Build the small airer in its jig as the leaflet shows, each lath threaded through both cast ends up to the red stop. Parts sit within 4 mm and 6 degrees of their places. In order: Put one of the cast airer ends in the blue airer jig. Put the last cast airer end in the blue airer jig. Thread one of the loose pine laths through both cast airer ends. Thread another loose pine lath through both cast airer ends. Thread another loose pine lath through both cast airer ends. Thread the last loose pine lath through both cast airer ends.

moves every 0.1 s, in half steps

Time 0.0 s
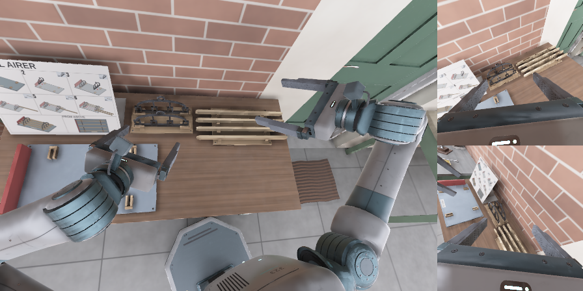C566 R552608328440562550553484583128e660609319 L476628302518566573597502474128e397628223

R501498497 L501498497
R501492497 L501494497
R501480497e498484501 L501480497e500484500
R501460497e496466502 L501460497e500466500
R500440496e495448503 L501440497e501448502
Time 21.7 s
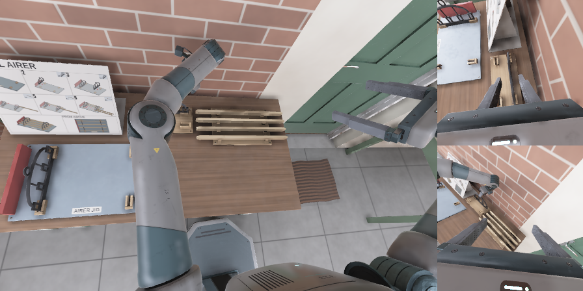C566 R599591325455562564573484567128e701593288 L477680373447585495490500599049e477610300

L459556495
L449570494
L446576493
L448576492
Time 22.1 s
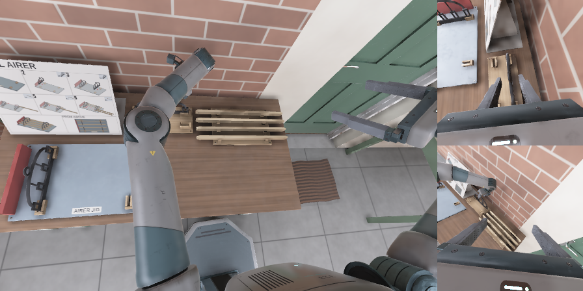C566 R599591325455562564573484567128e701593288 L469691373447585494490500599049e474615299

L455568493
L464554492
L477534495
L486518496
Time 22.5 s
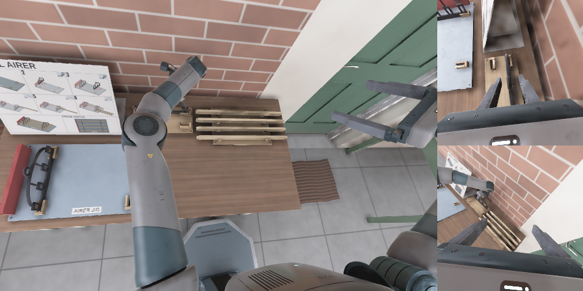C566 R599591325455562564573484567128e701593288 L464699372447585494490500599049e472621298

L494506497
L496500497500500500460
L498498496500500500460
L498498496500500500460
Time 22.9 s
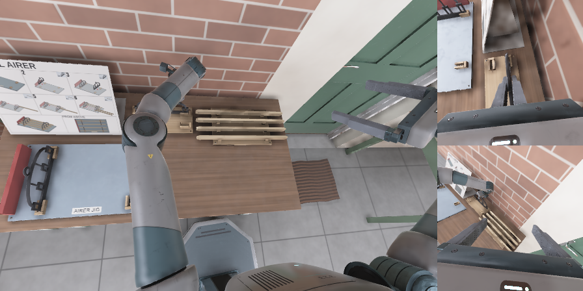C566 R599591325455562564573484567128e701593288 L464700372447585494490500599009e472621298

L500498496500500500487
hold
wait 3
L500482496
L500466496500500500500
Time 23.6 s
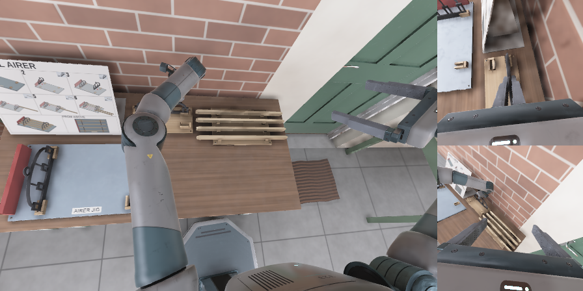C566 R599591325455562564573484567128e701593288 L464700372447585494490500599010e471621297

L498446496
L498436496
L500446496
hold
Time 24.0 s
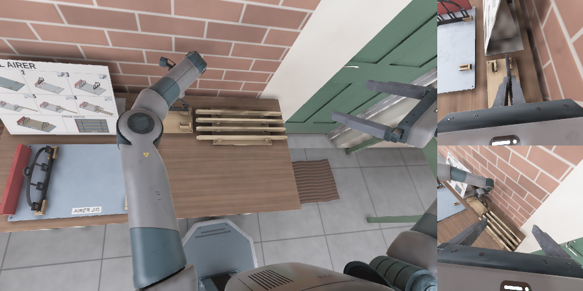C566 R599591325455562564573484567128e701593288 L464692372447585495490500600010e469617297

L498482496
hold
hold
hold
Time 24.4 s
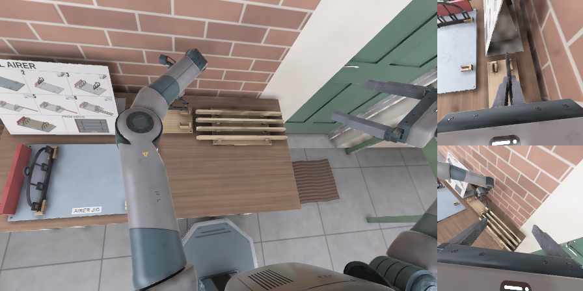C566 R599591325455562564573484567128e701593288 L464691372447585494490500599010e469616297

hold
L500494496
L499494494
L496494493
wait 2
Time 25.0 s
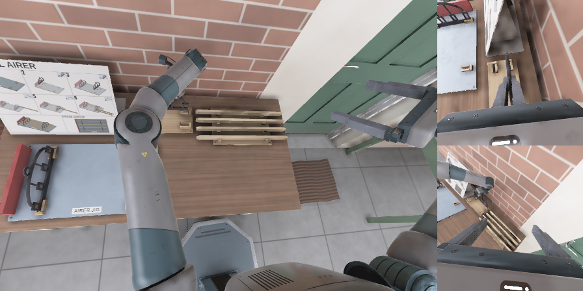C566 R599591325455562564573484567128e701593288 L463691372447585494490500599010e469616297

hold
hold
L499494482500508500500
L500492466500516500500
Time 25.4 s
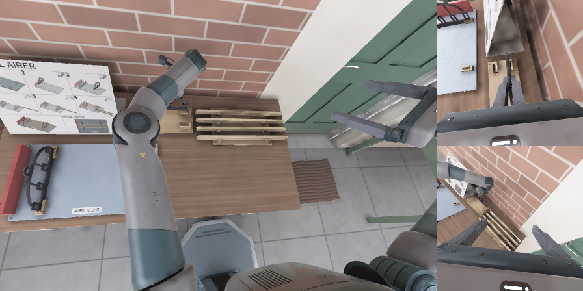C566 R599591325455562564573484567128e701593288 L463690371447585495492500600010e468615297

L498490442500528500500
L497488424500536500500
L498486408500544500500e386468441
L499486398500550500500e385468435
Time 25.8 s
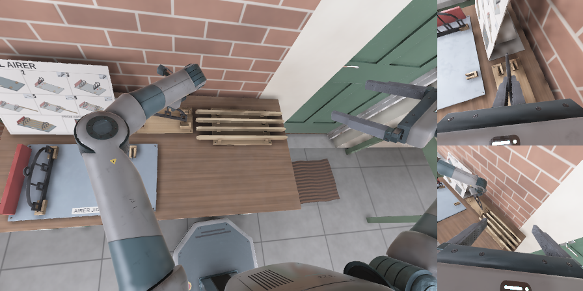C566 R599591325455562564573484567128e701593288 L463689361447584507511499599010e453612290

L496486393500552500500e391472430
L495488391499552498500e394474423
L493488395497552499500
L488490399497554499500
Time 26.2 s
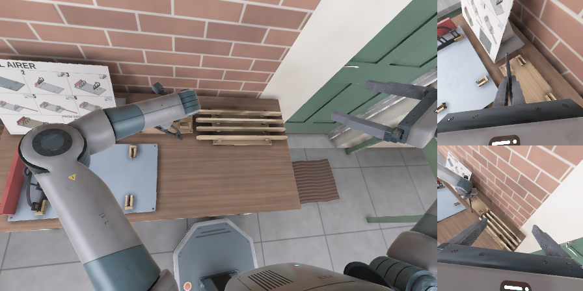C566 R599591325455562564573484567128e701593288 L462688345451584522538499592010e435607278

L484492404498554501500
L479492407498554501500
L474494410500554500500
L470494412500554500500
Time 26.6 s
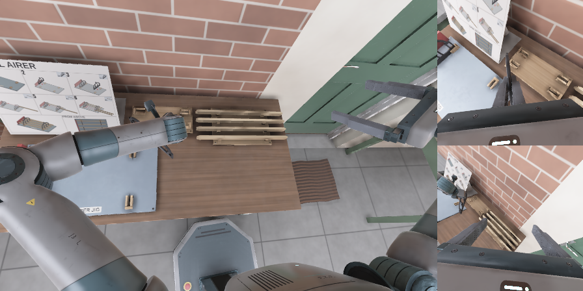C566 R599591325455562564573484567128e701593288 L459687332459584535564499577010e421606264

L469496414500554500500e421492384
L467494415500554500500
L468494417501554502500
L467496415501554502500
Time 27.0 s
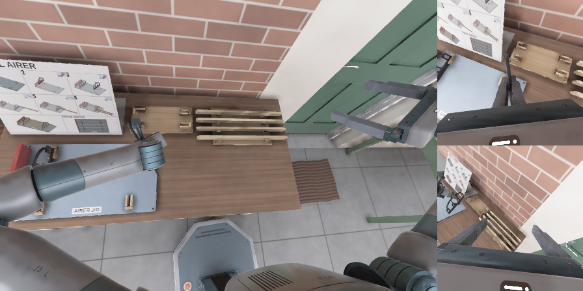C566 R599591325455562564573484567128e701593288 L454687319470584546583499556010e409605244

L469496414501554502500
L469494414500554500500
L470494416500552500500
L471496418501550502500
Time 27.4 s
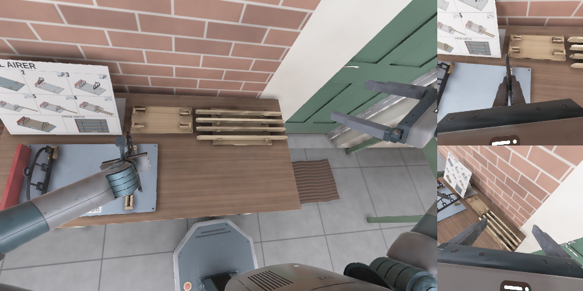C566 R598591325455562564573484567128e701593288 L449687307484584552595499530010e400607219

L475504429501544502500
L480512443501534502500
L489524463500524500500
L495532478
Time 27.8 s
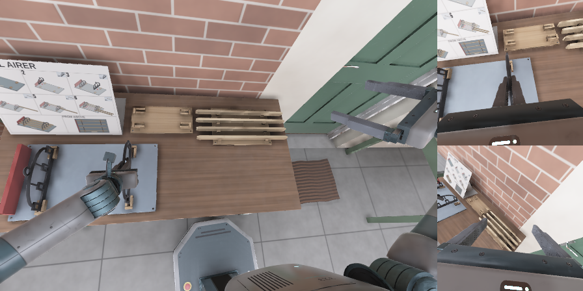C566 R598591325455562564573484567128e701593288 L445690298494583555599499512010e397610200

L499526489
L501516493
hold
hold
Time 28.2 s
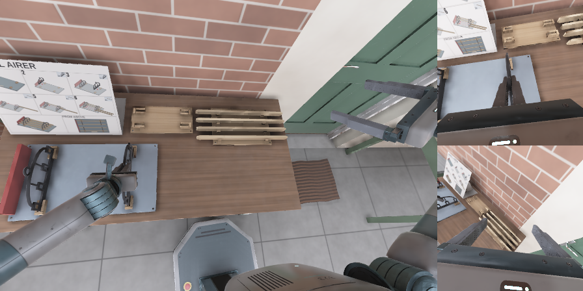C566 R598591325455563564573484567128e701593288 L445693298495583555599499510010e397611198

hold
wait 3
L502494499
L504496500
hold
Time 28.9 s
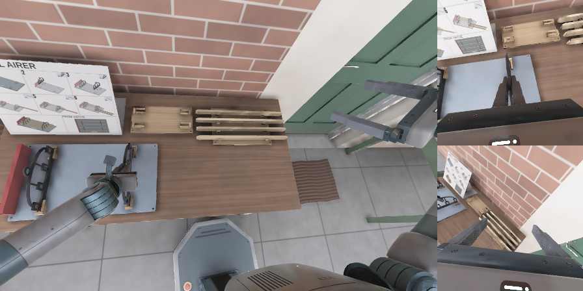C566 R598591325455562564573484567128e701593288 L445693298495584555599499510010e397611198

L504496500
hold
hold
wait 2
L501500497
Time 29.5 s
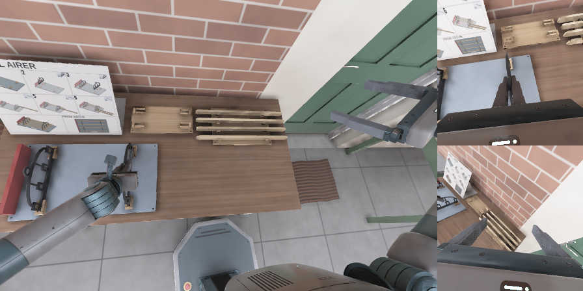C566 R598591325455562564573484567128e701593288 L445694298495583555599499510010e397611199

L502504495
L501506493
L502508492
L503508494
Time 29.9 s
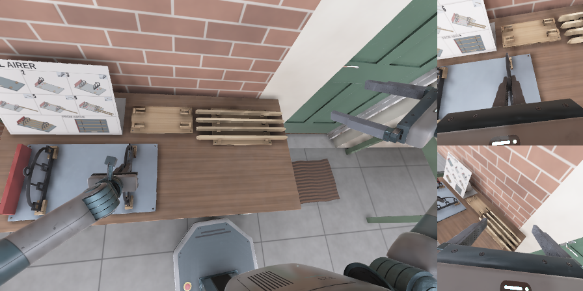C566 R598591325455562564573484567128e701593288 L445695298495584555599499510010e397611199

L503510496498502501500
L502510499
L501510502496500500500
L501510502
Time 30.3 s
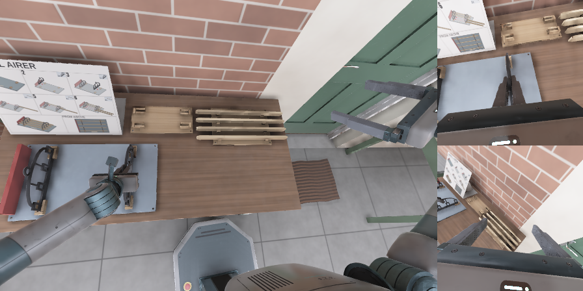C566 R599591325455562564573484567128e701593288 L445697298495584554600500510010e397611200

L502510499
L502506499
hold
hold
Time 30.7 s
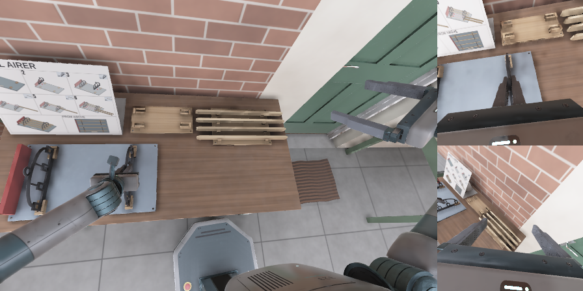C566 R599591325455562564573484567128e701593288 L445699298495585553599500510010e397612202

hold
R505520502498494496492 L502500499500500500530
R507544510494488494477 L501496497
R514580522490480490500 L502480495
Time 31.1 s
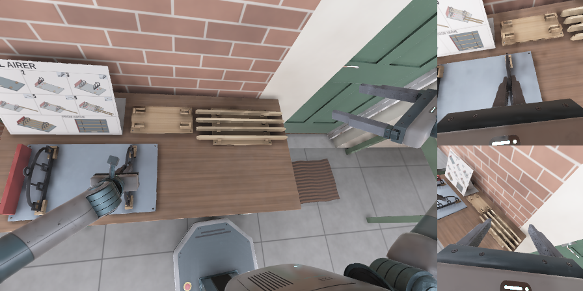C566 R599594326455564562570483569105e701594288 L445699298495585553599500510010e397612202

R518610533485472485484 L503456489497500499500
R522632540482468485500 L504416482496500500500
R526642543481464483485 L501390472494500501540
R528648544482464485500 L482406451494500501531
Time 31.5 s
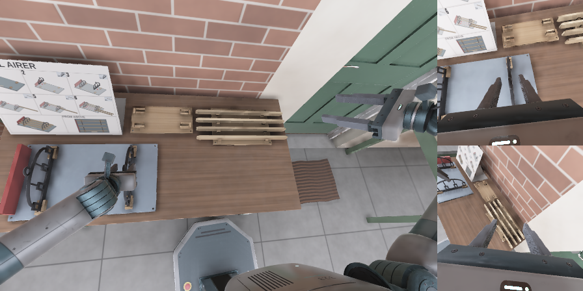C566 R602614333451573547556485581074e706605284 L445687296495586551599500510063e397610198

R529648546485464485485 L456440433496500500540
R527652545485466485500e514556479 L433482416497500499530e514526363
R527650542486466487485 L419512405497500499531e522538349
R528650539486466487500 L416530405e531544351
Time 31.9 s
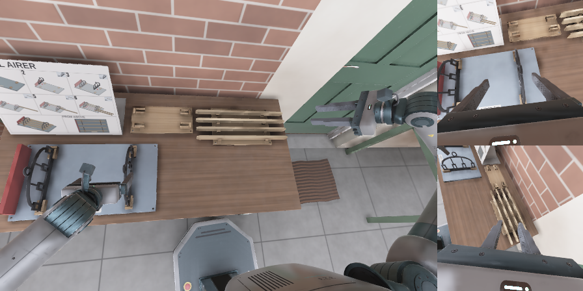C566 R606637340449580531539488592044e708614280 L436684284495587550599500510121e398612179

R530650538487466489490 L420540412500500500506
R532652537490466490500 L439548433
R534652536491468491500 L459554458
R535652535491468491500 L480558484
